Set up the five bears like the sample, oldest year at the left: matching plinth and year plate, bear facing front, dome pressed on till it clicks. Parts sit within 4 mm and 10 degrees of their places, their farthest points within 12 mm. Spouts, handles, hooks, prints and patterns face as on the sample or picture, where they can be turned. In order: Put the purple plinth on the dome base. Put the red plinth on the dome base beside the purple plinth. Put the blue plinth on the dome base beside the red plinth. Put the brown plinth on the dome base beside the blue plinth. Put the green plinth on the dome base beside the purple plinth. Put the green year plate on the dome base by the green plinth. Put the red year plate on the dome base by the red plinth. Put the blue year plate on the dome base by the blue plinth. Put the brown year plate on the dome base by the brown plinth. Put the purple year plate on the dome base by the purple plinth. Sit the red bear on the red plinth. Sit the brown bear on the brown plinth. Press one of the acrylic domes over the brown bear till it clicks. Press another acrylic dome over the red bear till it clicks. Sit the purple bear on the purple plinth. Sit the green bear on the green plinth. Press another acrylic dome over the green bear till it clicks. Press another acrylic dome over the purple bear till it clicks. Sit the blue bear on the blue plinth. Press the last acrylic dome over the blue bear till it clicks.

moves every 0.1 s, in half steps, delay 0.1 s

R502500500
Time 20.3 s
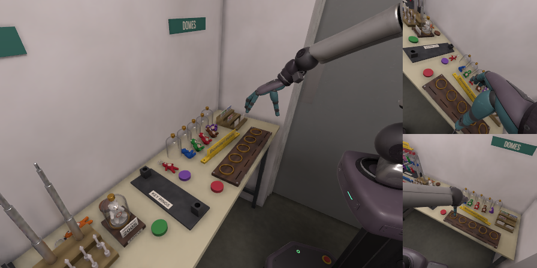C532 R561580430500600500405500531096t515488623i521606624m504606625r487607622l472604602e632483363

B505501501
B516504505
R498500500 B532508510
B545511514
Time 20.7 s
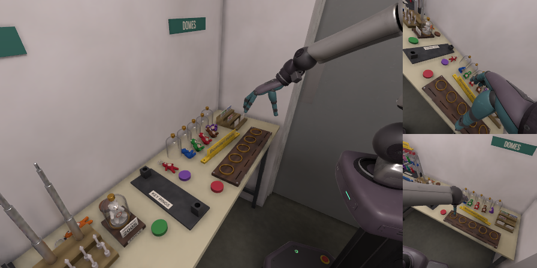C532 R555580429500600500404500529096t515488623i521606624m504606625r487607622l472604602e626483363

B554514517
B556514518
B552513516
B542511513
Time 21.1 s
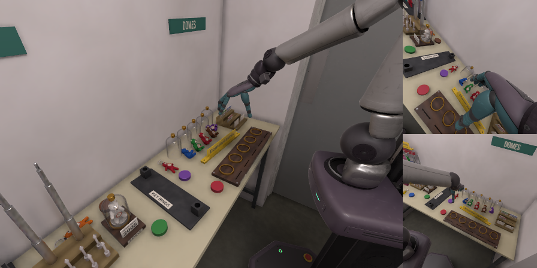C532 R530580426500600500403500525096t515488623i521606624m504606625r487607622l472604602e607483363

B528508509
B513503504
hold
hold
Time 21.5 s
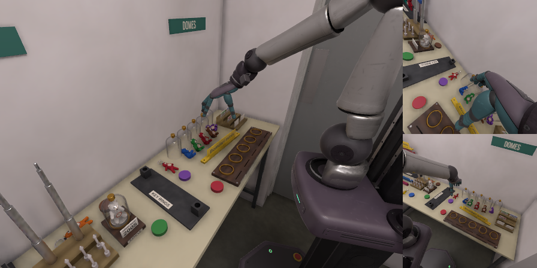C532 R518580424500600500403500523096t515488623i521606624m504606625r487607622l472604602e594483363

hold
hold
hold
hold
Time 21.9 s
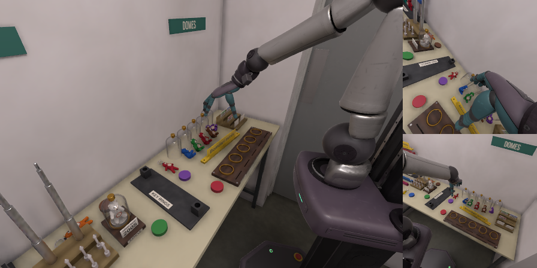C532 R518580424500600500403500523096t515488623i521606624m504606625r487607622l472604602e594483363

hold
hold
Rr500499500
Ri501500500m501500500r500482501l500495503
Ri502500500r501452490l503467506
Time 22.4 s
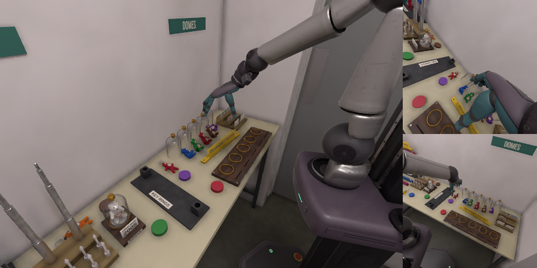C532 R518580424500600500403500523096t515488623i521606624m504606625r487606622l472604602e594483363

Rm502500500r502437461l507440489
Ri502500500r502456449l507442460
Rr501482461l502470454
Rr501498480l500494469
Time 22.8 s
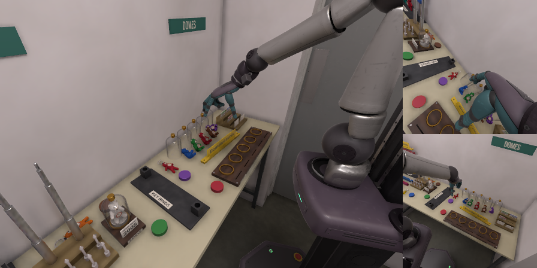C532 R518580424500600500403500523096t515488623i523605624m506606625r489541579l478538580e594483363

Rl501501489
R500500500t500504501i500494501m500495500r500500495l501500496
R491506498500506500500t500512501i500485501m500488500r500500498
R481518496500512500500t500511501i500486501m500488500
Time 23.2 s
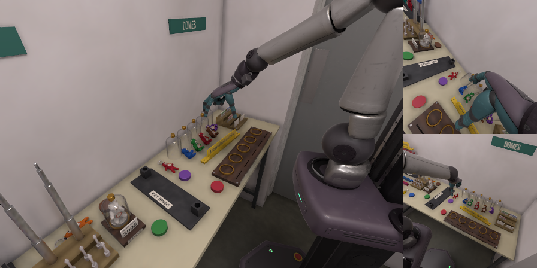C532 R518580424500600500403500523096t515490624i524601625m506604625r490540567l479539560e594483363

R464542491502524500500t500513500i500489500m500488500
R451564487502534500500t500510500i500496500m500489500
R444578485502544500500t500506500i500496500m500495500
R444582485502548500500t500502500i500501500m501500500
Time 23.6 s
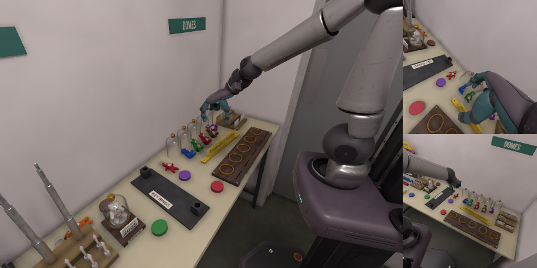C532 R512587423501600500407501536067t515505624i524588626m506588625r490540566l479539560e590483365

R448578486504550499500t500506500i500497500m500499500r500500499
R452572485504550499500t500502500i500498500m500498500
R456564486504552499500t500505500m500496500e381532436
R459556490504552499500t500499500m500498500e376544412
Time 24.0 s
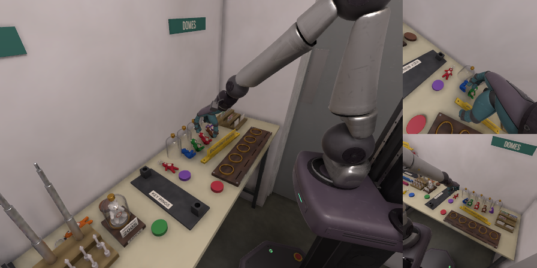C532 R504600421502600501420501560061t515509624i524586626m506587625r490540566l479539560e577486366

R464550491504552499500e377558394
R466546493504552499500
R470544492504552499500
R470542492504552499500
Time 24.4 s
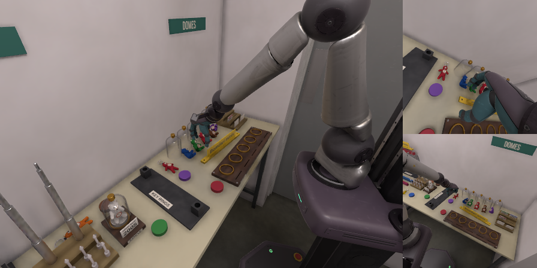C532 R498609419504600501440501580061t515509624i524585626m506585625r490540566l479539560e557494351

R472540493504552499500
R474540493502552498500
R476538494502552498500
R476538494502550498500
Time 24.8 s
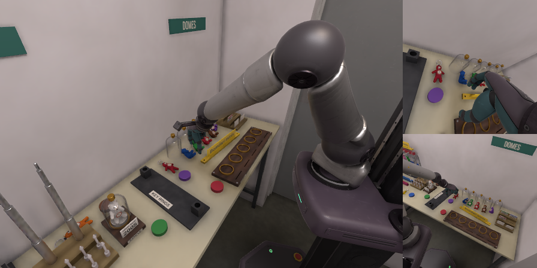C532 R494615418505600502465500594061t515509624i524585626m506585625r490540566l479539560e542509334

R479538496502550498500
R479538496501552496500
R479538496499552496500
R479536496499552496500
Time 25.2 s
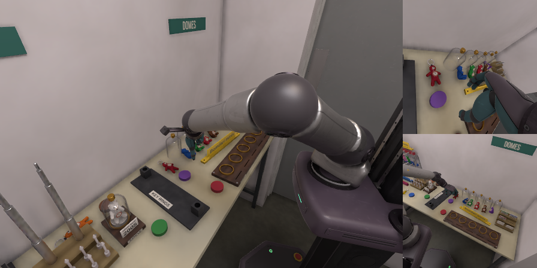C532 R490621417507600500493500600061t515509624i524585626m506585625r490540566l479539560e532526324

R481536498500552498500
R481534498500552498500
R483534497500552498500
R481534498499552496500
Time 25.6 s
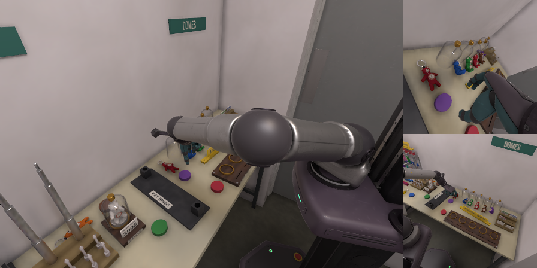C532 R486627416509600498521500598061t515509624i524585626m506585625r490540566l479539560e526540322

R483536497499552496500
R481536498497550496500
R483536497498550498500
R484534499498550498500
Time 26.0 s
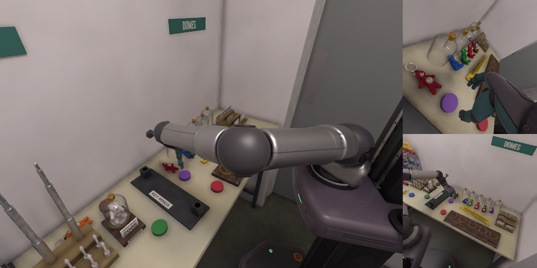C532 R483633416510599495548500588061t515509624i524585626m506585625r490540566l479539560e520550327

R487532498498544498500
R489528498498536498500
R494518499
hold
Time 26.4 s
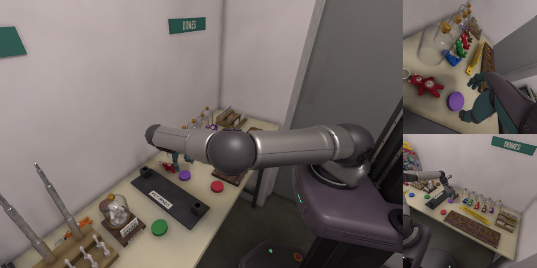C532 R480638415509599492567500574061t515509624i524585626m506585625r490540566l479539560e516556334

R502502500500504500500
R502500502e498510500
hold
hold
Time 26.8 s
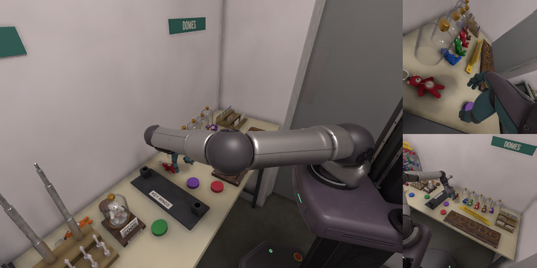C532 R480639415509599492570500572061t515509624i524585626m506585625r490540566l479539560e515558336

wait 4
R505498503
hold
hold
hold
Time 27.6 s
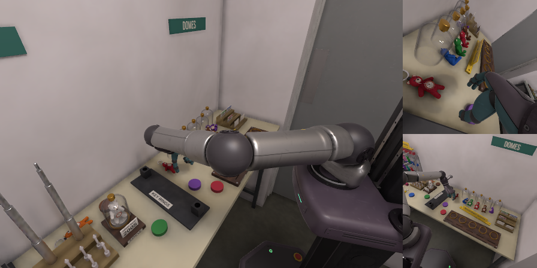C532 R480639415509599492570500572061t515509624i524585626m506585625r490540566l479539560e515558335

R502498502
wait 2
R505492497500494500500
R509488492500486500500
R513486485500474500500
R518490480500464500500
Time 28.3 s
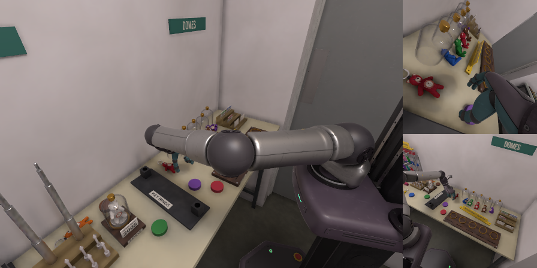C532 R481638415509599492566500575061t515509624i524585626m506585625r490540566l479539560e516558334

R520496476500456500500
R522500475500454500500
R522504475500452500500
R522506475500454502500
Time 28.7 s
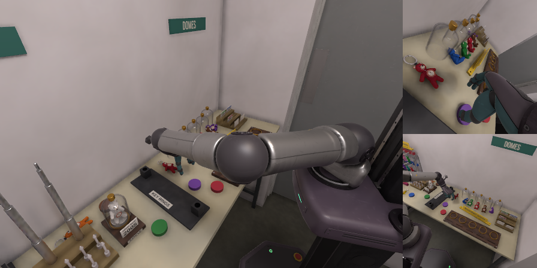C532 R484637411511599494548500588061t515509624i524585626m506585625r490540566l479539560e520553326

R521508473500452502500
R521510473500454502500e533476453
R521510473500452500500e532476457
R521512473500454500500
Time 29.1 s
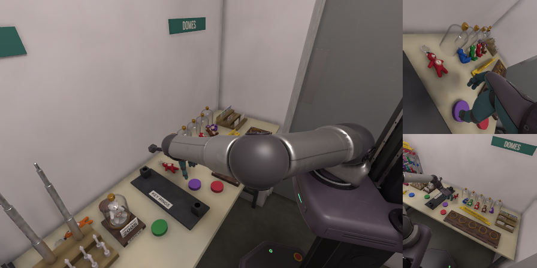C532 R487639406511599497520500598061t515509624i524585626m506585625r490540566l479539560e526548316

R521514473500454500500
R522518475500456500500
R518518480500462500500
R515516485500470500500
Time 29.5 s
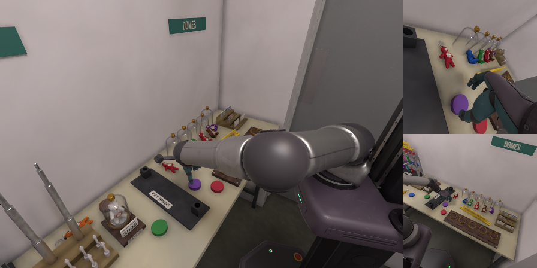C532 R490641402512599500498500600061t515509624i524585626m506585625r490540566l479539560e529544313

R510512490
hold
R504502499
hold
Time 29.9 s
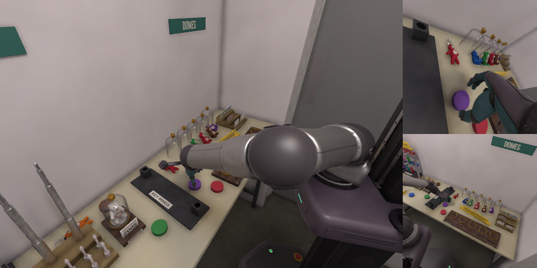C532 R491643401512599501488500599061t515509624i524585626m506585625r490540566l479539560e531541312

hold
R505510503
R505522503
R507530503
R506532501
R506530501
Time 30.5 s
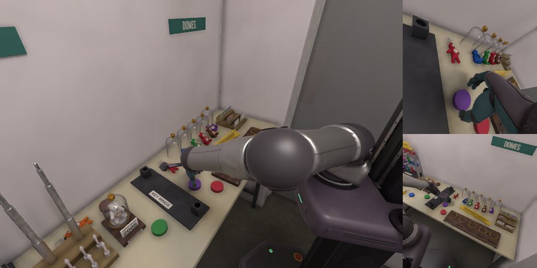C532 R491646401512599501488500599061t515509624i524585626m506585625r490540566l479539560e530543312

R504526501
R504518501
R502510502
hold
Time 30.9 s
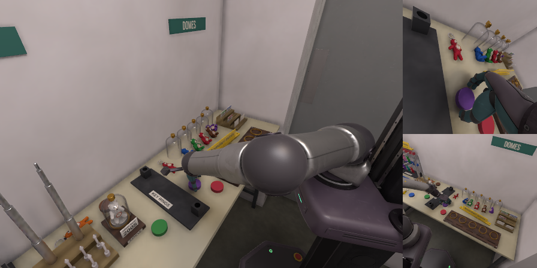C532 R492650401512599501488500599061t515509624i524585626m506585625r490540566l479539560e529546312

hold
hold
Rt500505500i500496500m500495500
hold
Rt500505500i500496500m500495500
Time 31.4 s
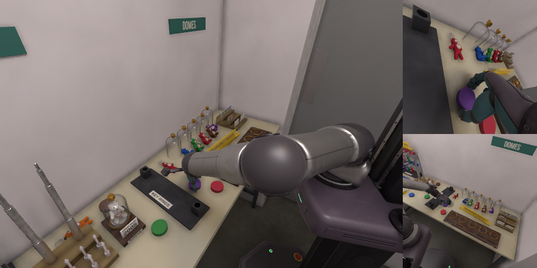C532 R492651401512599501488500599060t515509624i524585626m506584625r490540566l479539560e529546312

Rt500504500i500495500m500496500
Ri500499500m500498500
Rt500507499i500498499m500497499r500501498l500501498
R502496502r500500497l501500497
R505484503500498500500t500508499i500496499m500495499r500500497l501501497
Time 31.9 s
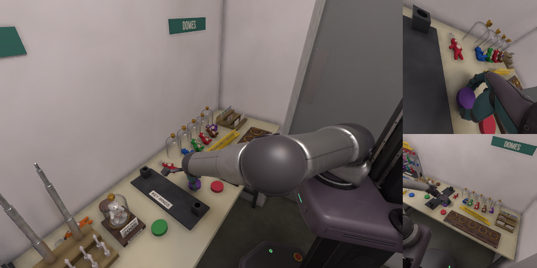C532 R492651401512599501488500599052t515513624i524580626m506580626r490540565l479539559e529546312

R510468508r500500497l501501497
R529452523500494500500i499496500r500500497
R551442543500490500500r500500497l500500498
R576446562500486500500r500500497l500500498
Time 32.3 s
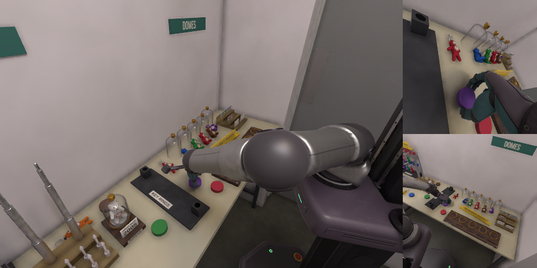C532 R493647402512599502487500599050t515514624i524580625m506580625r490540561l479540555e530543313

R593458577500482500500
R602474584500480500500
R607484587500478500500i500497500r500501499l500501499
R609492588500478500500
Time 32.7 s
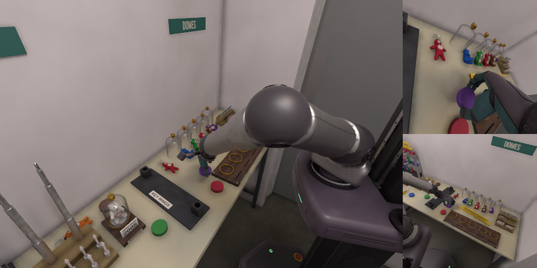C532 R506640413512599502478500598050t515514624i523580625m506580625r490540559l479540553e530528325

R609498588500480500500
R607504587500480502500r500501499
R605508585500480502500
R602512584500478502500
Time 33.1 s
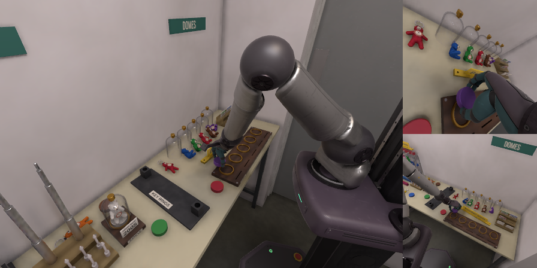C532 R523639427512599504467500594050t515514624i524580625m506580625r490541558l478541553e532514352

R595514579500480502500
R578516564500484502500
R558516546
R536512526500494500500
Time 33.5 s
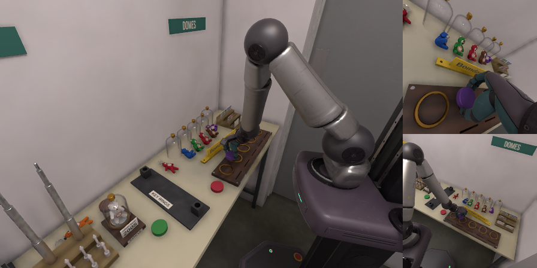C532 R537642440511599505457500590050t515514624i524580625m506580625r490542558l478541552e539509380

hold
hold
hold
hold
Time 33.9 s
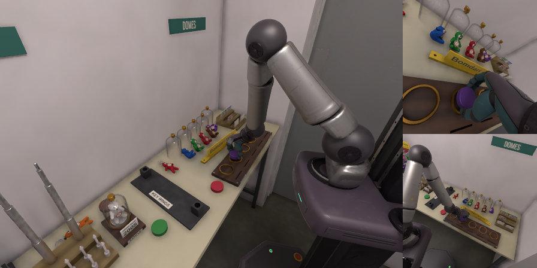C532 R542643443511599505454500589050t515514624i524580625m506580625r490542558l478541552e541510387

R505506497
R507514495
R507520495
R505522497
R504516499
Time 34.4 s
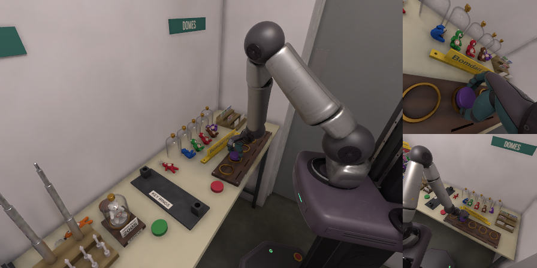C532 R542645442511599505454500589050t515514624i524580625m506580625r490542558l478541552e540512388

hold
hold
hold
Rt500506500i500498500m500497500
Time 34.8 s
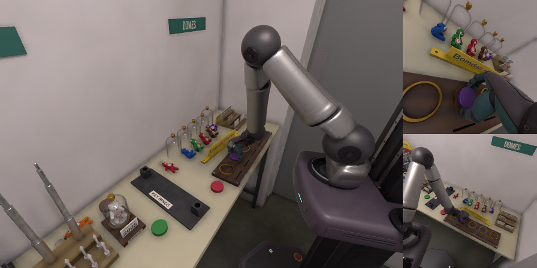C532 R542647442510599506455499589050t515514624i524579625m506579625r490542558l478541552e538513389

R502502498t500502500i500499500m500499500
R502500498t500499500i500501500m500501500
R502496500t500497500i500504500m500504500
R502486500t500495500i500506500m500506500
R499472494i500506500m500506500r500500503l500498502
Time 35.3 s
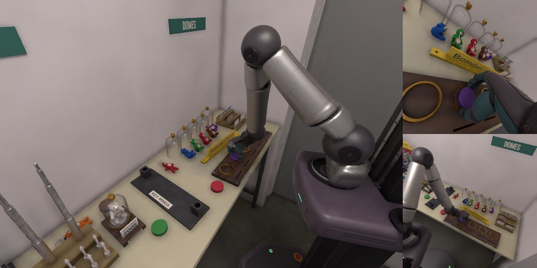C532 R542647442510599506455500589053t515512624i524580625m506581625r490542558l478541552e538513388

R486458470498496500500i500503500m500503500r500499504l500499504
R468452443500494500500
R452460414500490500500l500500502
R441474398500488500500r500500502l500500502
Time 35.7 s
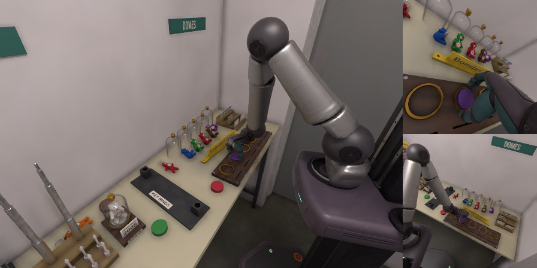C532 R540641439510599505453500588063t515508624i524586625m506586625r490541561l478540556e541508383

R437490388500488500500
R435498387500488500500r500500502
R437506386500488500500r500500502l501500502
R437510386500488500500
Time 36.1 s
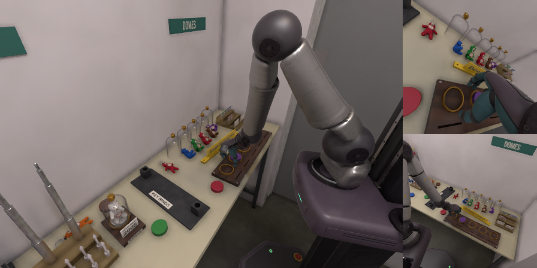C532 R530639422510599506448500585063t515508624i524586625m506586625r490541563l478540558e539506364

R437514390498488500500r500500502
R441518398498488500500l500499501
R453518418498490500500
R467518439
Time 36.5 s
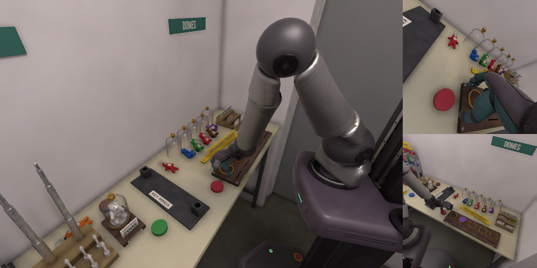C532 R520641405510599507442500582063t515508624i524586625m506586625r490541565l479540559e538509345

R483512465500496500500
hold
R499502496
hold
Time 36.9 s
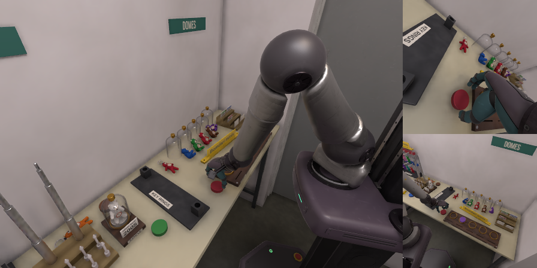C532 R516643397510599507440500580063t515508624i524586625m506586625r490541566l478539560e537512336

hold
R501510504
R501522506
R501532506
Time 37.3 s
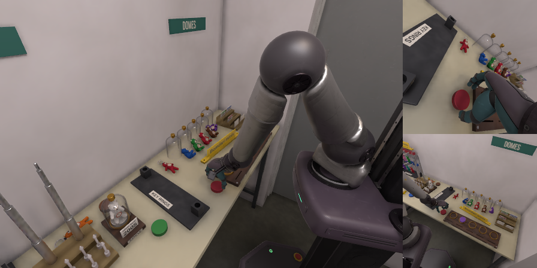C532 R516644397510599507440500580063t515508624i524586625m506586625r490541566l478539560e537512336

R503534504e471532510
R505532503e475530507
R507528503e479526506
R505518503
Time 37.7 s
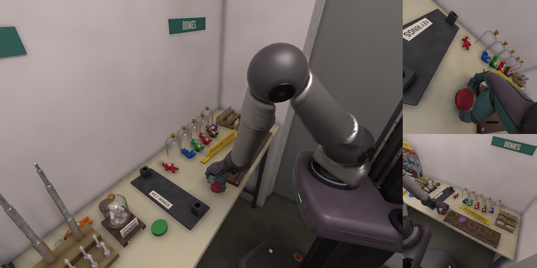C532 R516649397510599507440500580063t515508624i524586625m506586625r490541566l478539560e533517337

hold
hold
hold
Rt500506500i500494500m500495500
hold
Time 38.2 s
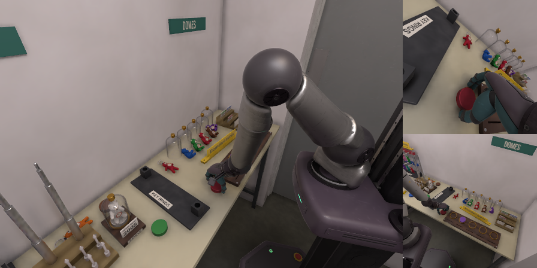C532 R516651397510599507440500580063t515508624i524586625m506586625r490541566l478539560e531519338

Rm500495500
Rt500504500i500496500m500496500
Ri500498500m500499500l500500499
Rt500507500i500497500m500498500r500500497l501500497
R502498502
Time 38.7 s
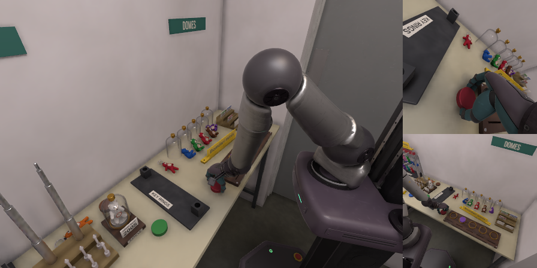C532 R516651397510599507440500580052t515513624i524580625m506580625r490541566l478539560e531519338

R505484503t501508499i500496500m500497499l501501497
R508468511i499495500m500496499r500500497l501500497
R524450536
R539440564r499500497l500500498
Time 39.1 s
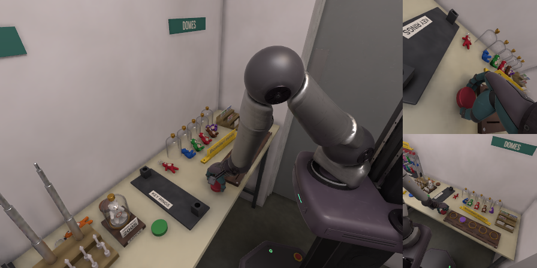C532 R516649398510599507440500580050t515514624i524580625m506580625r491541562l479539556e532517338

R555444591r499500497l500501498
R566454607
R572466616
R575476620t500507500r500501499l500501499
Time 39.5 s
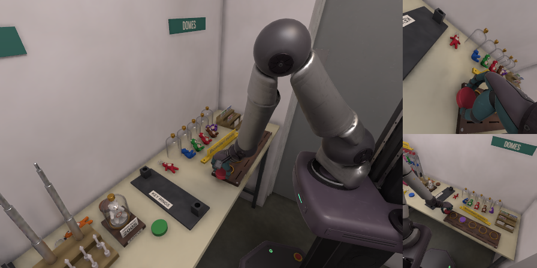C532 R523641410510599507440500580050t515514624i523579626m506580625r490540559l479540553e538508353

R575484622
R578490623
R578494623
R578496623
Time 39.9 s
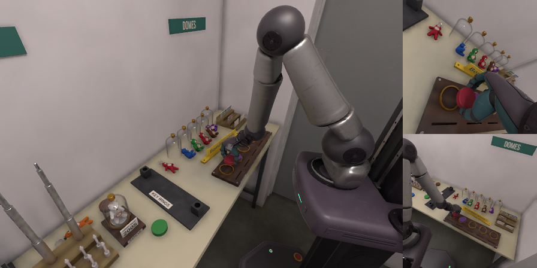C532 R534638429510599507440501580050t515514625i523579626m506579625r490541558l478541552e545503375

R578500623e558506615
R577504621
R577510619
R571516610
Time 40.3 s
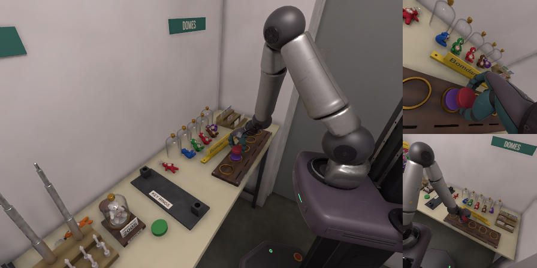C532 R546638448510599507440500580050t515514625i523579626m506579625r490541558l479541552e554504394

R553526581
R532534547
R514530518
R505518503
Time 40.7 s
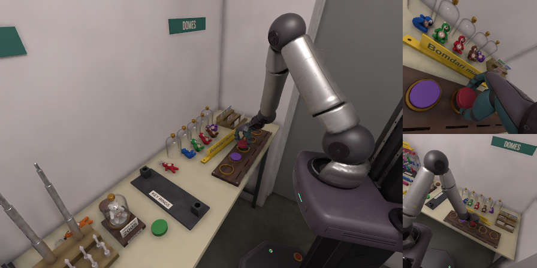C532 R555641463510599506440501580050t515514625i523579626m506579625r490541558l479541552e561508408

hold
hold
hold
hold
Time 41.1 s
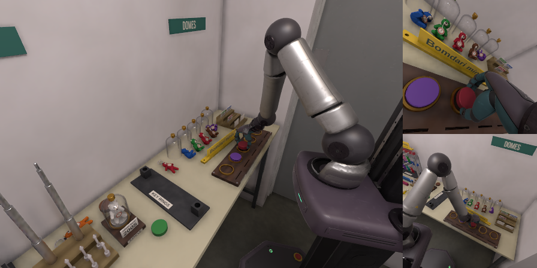C532 R556644464510599507440500580050t515514625i523579626m506579625r490541558l479541552e560510410

hold
R502498498
R501498496
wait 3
R501506496
R503512495
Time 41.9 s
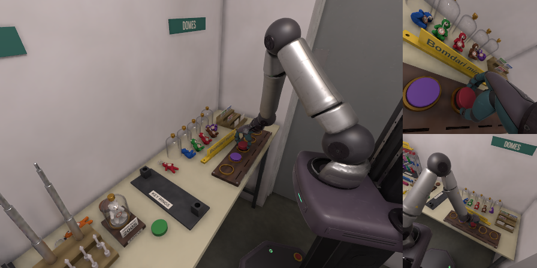C532 R556644463510599507440500580050t515514625i523579626m506579625r490541558l479541552e559510410

R503520495
R504520497
hold
R502506498
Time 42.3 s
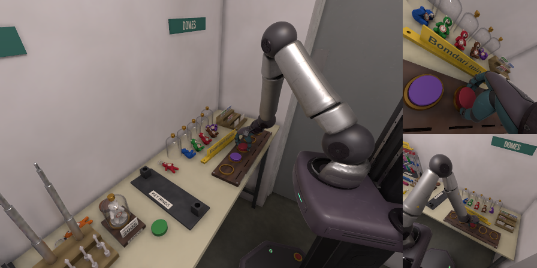C532 R556647463510599507440500580050t515514625i523579625m506579625r490541558l479541552e558512411

R502504498
hold
Rt499508499i500496500r500501499
hold
Rt500504500i500498500m500499500
